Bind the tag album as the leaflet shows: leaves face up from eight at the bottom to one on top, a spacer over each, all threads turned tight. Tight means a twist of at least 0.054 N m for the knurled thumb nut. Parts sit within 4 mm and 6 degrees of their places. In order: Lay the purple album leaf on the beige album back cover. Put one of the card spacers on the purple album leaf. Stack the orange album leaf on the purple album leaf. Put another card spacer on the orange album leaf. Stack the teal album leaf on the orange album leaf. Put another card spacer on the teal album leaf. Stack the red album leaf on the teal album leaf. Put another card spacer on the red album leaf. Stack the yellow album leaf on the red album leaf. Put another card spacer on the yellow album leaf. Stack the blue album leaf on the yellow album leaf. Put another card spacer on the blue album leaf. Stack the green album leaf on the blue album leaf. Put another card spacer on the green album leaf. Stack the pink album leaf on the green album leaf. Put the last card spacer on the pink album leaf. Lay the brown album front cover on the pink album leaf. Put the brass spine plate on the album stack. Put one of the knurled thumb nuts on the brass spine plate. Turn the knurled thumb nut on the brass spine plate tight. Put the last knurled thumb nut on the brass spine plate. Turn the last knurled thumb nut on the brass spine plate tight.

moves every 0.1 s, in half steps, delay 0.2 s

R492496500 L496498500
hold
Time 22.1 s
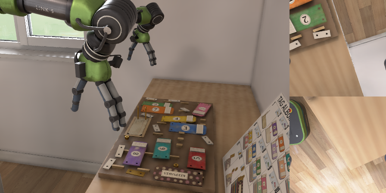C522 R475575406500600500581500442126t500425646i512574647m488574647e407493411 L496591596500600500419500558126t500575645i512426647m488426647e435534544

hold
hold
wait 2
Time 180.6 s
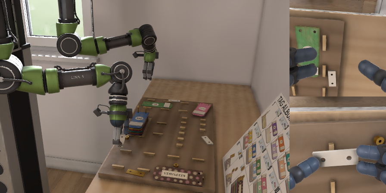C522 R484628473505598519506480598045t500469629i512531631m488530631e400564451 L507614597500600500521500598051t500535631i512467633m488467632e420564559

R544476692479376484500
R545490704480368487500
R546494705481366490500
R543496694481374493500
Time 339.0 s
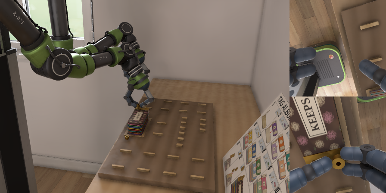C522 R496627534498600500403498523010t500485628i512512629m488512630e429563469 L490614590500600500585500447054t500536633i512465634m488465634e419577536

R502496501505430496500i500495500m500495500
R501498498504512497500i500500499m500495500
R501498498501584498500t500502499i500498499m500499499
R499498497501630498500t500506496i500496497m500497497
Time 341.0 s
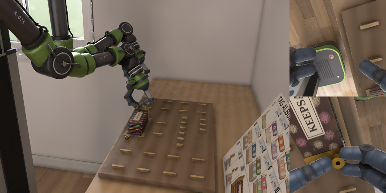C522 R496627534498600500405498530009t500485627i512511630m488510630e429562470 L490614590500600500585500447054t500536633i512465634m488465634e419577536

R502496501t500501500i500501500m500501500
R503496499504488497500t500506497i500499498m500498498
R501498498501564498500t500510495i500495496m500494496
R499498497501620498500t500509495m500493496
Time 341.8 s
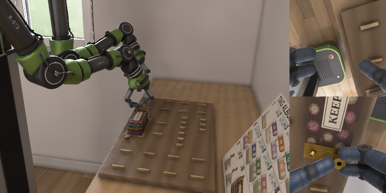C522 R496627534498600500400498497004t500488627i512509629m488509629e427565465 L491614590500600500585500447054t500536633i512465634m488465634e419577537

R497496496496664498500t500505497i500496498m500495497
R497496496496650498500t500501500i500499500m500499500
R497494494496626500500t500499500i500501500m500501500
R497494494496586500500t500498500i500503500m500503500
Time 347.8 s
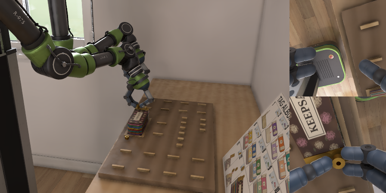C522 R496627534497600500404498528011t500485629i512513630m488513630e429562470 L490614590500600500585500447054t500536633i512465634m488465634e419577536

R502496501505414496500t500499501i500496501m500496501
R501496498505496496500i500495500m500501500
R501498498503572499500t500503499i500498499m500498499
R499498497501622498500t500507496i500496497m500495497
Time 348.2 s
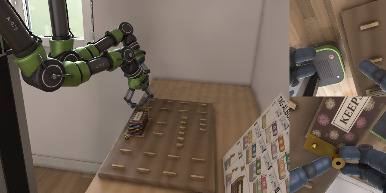C522 R496627534499600499412499452008t500484630i512510631m488509631e425568460 L490614590500600500585500447054t500536633i512465634m488465634e419577537

R501498498501650498500t500511493i500494495m500492495
R499496497499660497500
R500496496499666497500t500509495i500493496m500492496
R500494496497666496500i500494497
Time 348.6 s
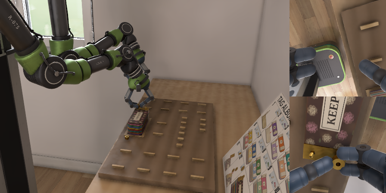C522 R495627534498600500400498499004t500487628i512507630m488509630e427565465 L491614590500600500585500447054t500536633i512465634m488465634e419577537

R498494495496662498500t500505497i500496498m500495498
R498494495496648498500t500501500i500499500m500499500
R497494494496624500500t500499500i500501500m500501500
R497494494496582500500t500498500i500503500m500502500
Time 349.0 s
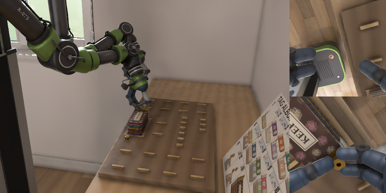C522 R496627534499600502435498576003t500487628i512507629m488509630e434555478 L490614590500600500585500447054t500536633i512465634m488465634e419577536

Rt500497499m500503499
hold
Rt500499499i500501499
Rt500502500i500501499
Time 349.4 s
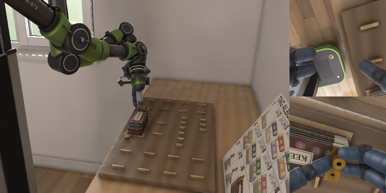C522 R496627534501600500483500599009t500485628i512510630m488512630e442544486 L491614590500600500585500447054t500536633i512465634m488465634e419577536

hold
R496498498502486501500
R498498499502442501500m500499499
R501500498502394501500
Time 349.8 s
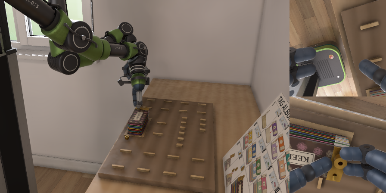C522 R495627534500600500485500599010t500485627i512511629m488513630e443543486 L490614590500600500585500447054t500536633i512465634m488465634e419577536

R501498498500358500500m500499500
R499498497499342497500
R499498497499336497500i500499500
R501498498499334497500
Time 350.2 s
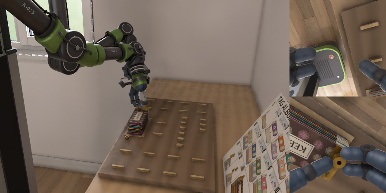C522 R496627534498600501446498584010t500486628i512512629m488513629e437552480 L491614590500600500585500447054t500536633i512465634m488465634e419577536

R500496500499334497500i500499500
R500496500502338496500t500498502i500497501m500497501
R499496502503354495500m500501501
R500496500505392496500i500496501
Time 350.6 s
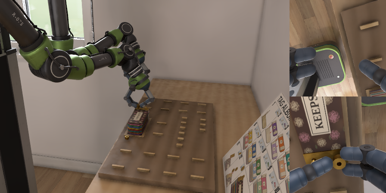C522 R496627534497600499401497512009t500486628i512511629m488512629e428564468 L491614590500600500585500447054t500536633i512465634m488465634e419577536

R500496500504472497500i500496500
R501498498503550499500t500503499i500499499m500498499
R499498497501610498500t500507496i500497497m500494498
R499498497501644498500t500511494i500494496m500491496
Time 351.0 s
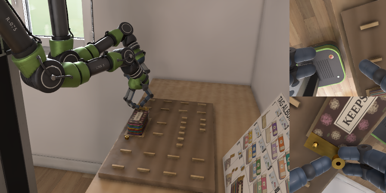C522 R496627534499600499412499452010t500484629i512509631m488513630e425568460 L490614590500600500585500447054t500536633i512465634m488465634e419577536

R499498497499660497500t500509494i500494496
R500496496499666497500t500508495i500494497m500492497
R500494496497668496500t500508496
R500494496496666498500t500506497i500495498m500494497
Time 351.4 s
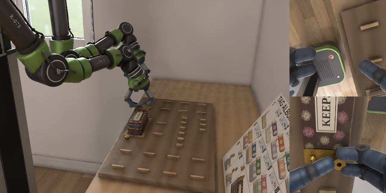C522 R496627534498600500401498514003t500488627i512507629m488510629e427564467 L491614590500600500585500447054t500536633i512465634m488465634e419577537

R500494496495654497500t500502499i500498499m500498499
R498494495494628499500t500499500i500501500m500501500
R498496495496550500500t500498500i500502500m500502500
R500496496497462501500t500498500i500503500m500503500
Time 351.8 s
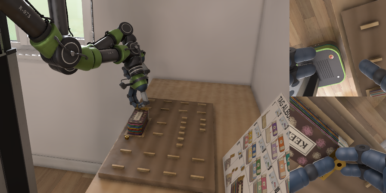C522 R495627534499600502447498585003t500488628i512506629m488510630e436552480 L490614590500600500585500447054t500536633i512465634m488465634e419577536

R499498497499392502500
R499498497500354500500t500499499i500502500
R499496497499340497500
R499496497499336497500
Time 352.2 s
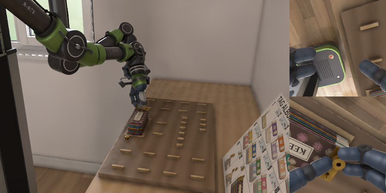C522 R496627534499600501450499587009t500485628i512509629m488513630e437551481 L491614590500600500585500447054t500536633i512465634m488465634e419577536

R501496498500334496500
R500498500500336496500t500500503i500498502m500498501
R500498500502348496500t500502503i500501502m500496501
R500496500502372496500t500503502
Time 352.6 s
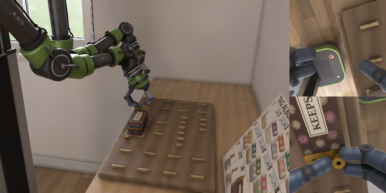C522 R496627534498600500402498519011t500484627i512511629m488513630e428563469 L490614590500600500585500447054t500536633i512465634m488465634e419577536

R500496500504446497500t500505500i500502500m500495500
R501498498504528497500t500500499m500495500
R499498497503596499500t500503498i500497498m500498498
R500498496501636498500t500507495i500493497m500495496
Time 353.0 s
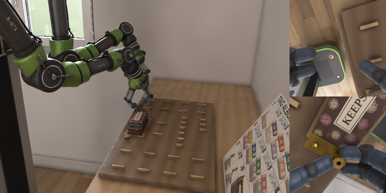C522 R496627534499600499412499452007t500486630i512511631m488510631e425568460 L491614590500600500585500447054t500536633i512465634m488465634e419577537

R500498496499656497500t500511493i500491496m500493495
R500496496497664496500
R500496496497666496500m500492496
R498494495497666496500t500508495
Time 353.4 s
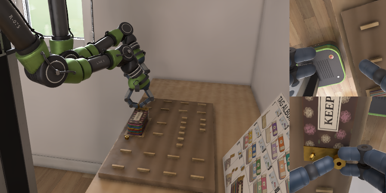C522 R496627534498600500400498508004t500488628i512509629m488509630e427564467 L490614590500600500585500447054t500536633i512465634m488465634e419577537

R498494495496656498500t500504498i500497499m500496498
R498494495496642498500t500499500i500500501m500501500
R497494494496606500500t500498500i500502500m500502500
R497494494497566501500t500498500i500503500m500503500
